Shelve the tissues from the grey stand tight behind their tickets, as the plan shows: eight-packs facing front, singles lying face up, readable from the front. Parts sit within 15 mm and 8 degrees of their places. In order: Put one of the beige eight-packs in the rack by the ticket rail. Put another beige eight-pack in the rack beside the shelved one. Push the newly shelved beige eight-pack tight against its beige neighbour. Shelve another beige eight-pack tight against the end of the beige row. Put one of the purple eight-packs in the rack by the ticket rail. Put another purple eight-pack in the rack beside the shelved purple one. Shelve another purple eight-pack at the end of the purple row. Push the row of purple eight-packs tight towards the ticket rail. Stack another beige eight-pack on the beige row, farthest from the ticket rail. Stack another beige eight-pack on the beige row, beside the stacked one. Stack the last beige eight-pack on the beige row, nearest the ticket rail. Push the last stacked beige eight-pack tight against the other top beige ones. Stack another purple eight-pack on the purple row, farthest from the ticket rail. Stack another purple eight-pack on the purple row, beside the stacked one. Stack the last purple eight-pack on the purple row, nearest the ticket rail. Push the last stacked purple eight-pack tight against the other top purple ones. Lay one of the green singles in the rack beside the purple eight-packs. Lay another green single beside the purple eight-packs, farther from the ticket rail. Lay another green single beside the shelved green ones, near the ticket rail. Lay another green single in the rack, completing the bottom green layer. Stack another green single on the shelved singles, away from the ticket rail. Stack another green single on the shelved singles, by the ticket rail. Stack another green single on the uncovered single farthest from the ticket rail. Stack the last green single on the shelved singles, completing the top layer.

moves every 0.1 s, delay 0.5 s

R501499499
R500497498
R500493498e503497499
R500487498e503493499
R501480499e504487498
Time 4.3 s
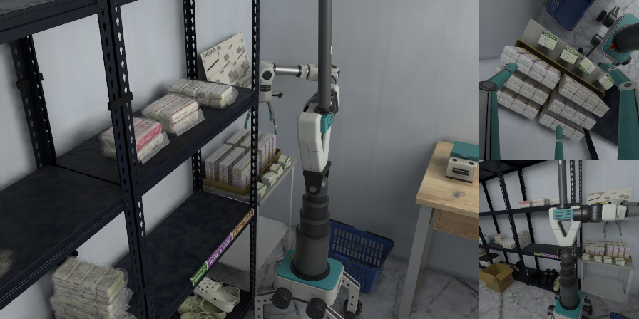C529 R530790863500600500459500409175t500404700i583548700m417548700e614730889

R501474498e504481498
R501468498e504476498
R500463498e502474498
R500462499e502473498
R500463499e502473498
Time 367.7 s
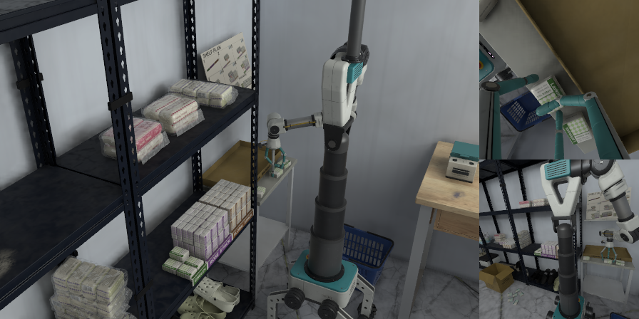C529 R543853857500600500504500600081t500448700i469482657m454527700e628756834

hold
Rt500506499m507494499
Rt500508499m509490499
Rt500511498m512486498
Rt500512498m514483497
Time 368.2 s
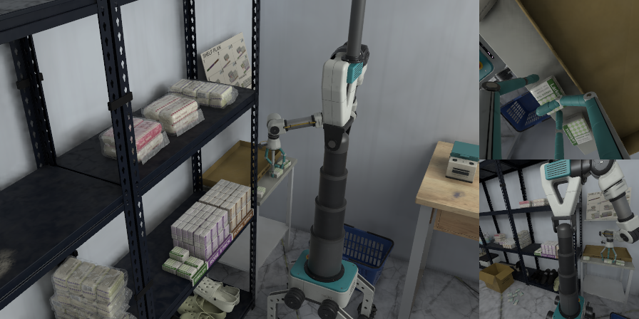C529 R543854857500600500504500600076t500452700i469482657m457526700e628756833

Rt500514498m516480496
Rt500515498m517477495
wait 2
R501485499
R501473498e507494510
R501472498
hold
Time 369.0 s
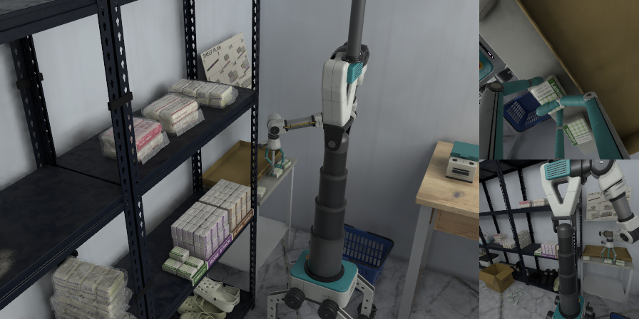C529 R543854857500600500504500600068t500458699i469482657m463523700e628756833

hold
hold
hold
hold
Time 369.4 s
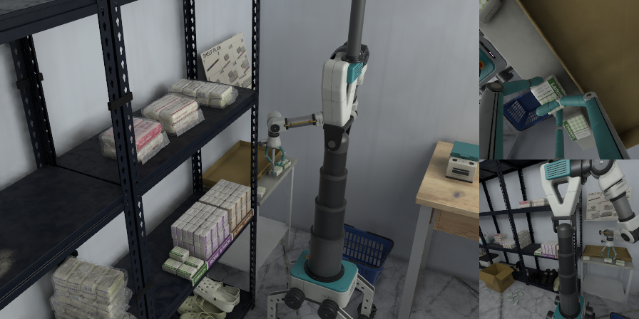C529 R543849857500600500505500600068t500458699i469482657m462523700e629756834

R513497492500494500500
R528496485500488500500
R546495475500479500500
R558495469500471500500
R565494465500464499500
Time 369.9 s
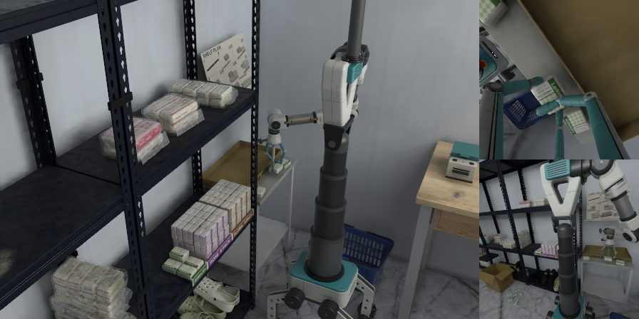C529 R543847857500600500504500600068t500458699i469482657m462523700e630755836

R568494463500460499500e561463520
R568493462499457499500
R567494463499456500500
R558494468499461500500
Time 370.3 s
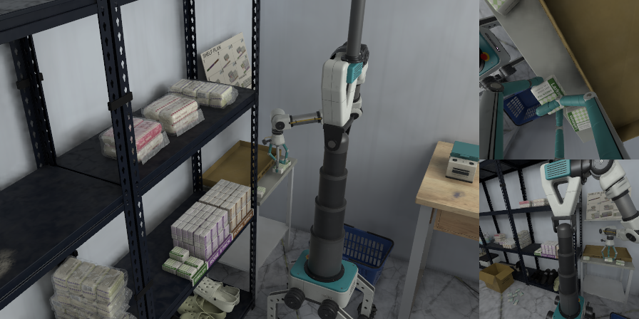C529 R549846854500600500494500600068t500458699i469482657m462523700e637753836

R547495474499468500500
R529496483499480500500
R516498490500489499500
hold
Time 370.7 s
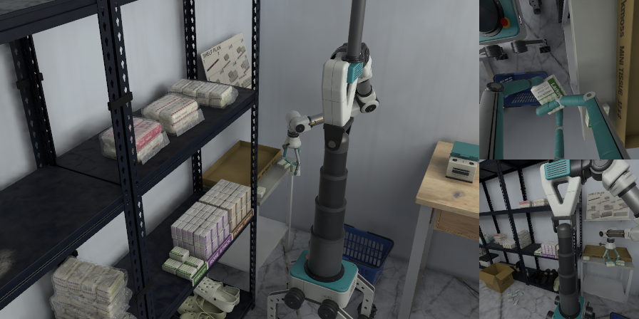C529 R569844843500600501455499590068t500458699i469482657m462523700e656743841

R502499498
hold
hold
hold
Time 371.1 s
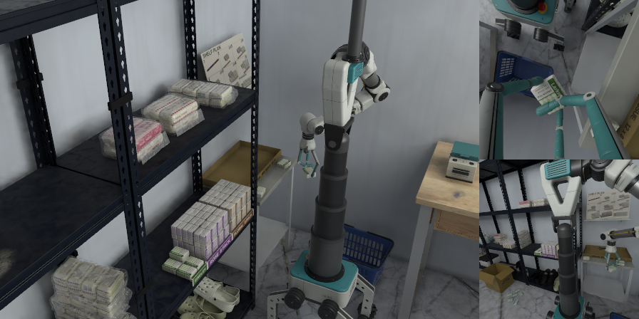C529 R584843835500600500427500569068t500458699i469482657m462523700e667732846

hold
hold
R499500500
hold
hold
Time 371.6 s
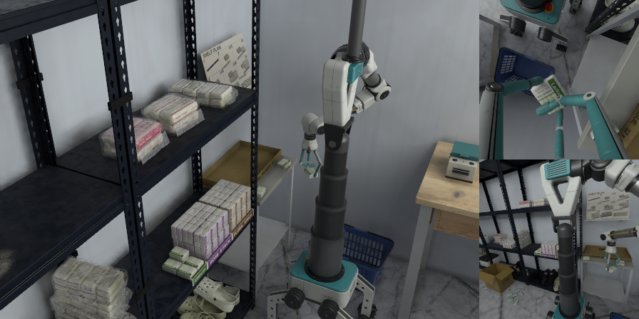C529 R587843833501600500423500564068t500458699i469482657m462523700e668732847

R500499499
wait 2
B500503500
B500509500
B500517500
B500527500
B500536500
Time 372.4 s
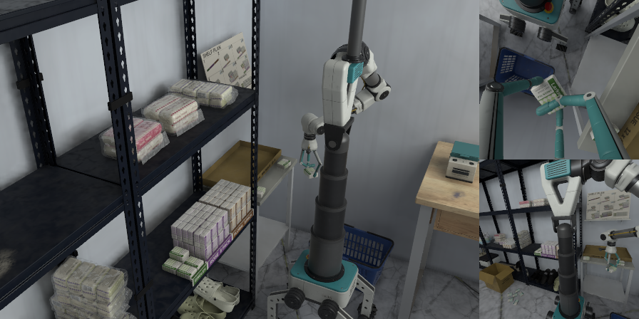C529 R587843834501600500423500564068t500458699i469482657m462523700e668732847

B501544500
B501551499
B500557499
B500561500
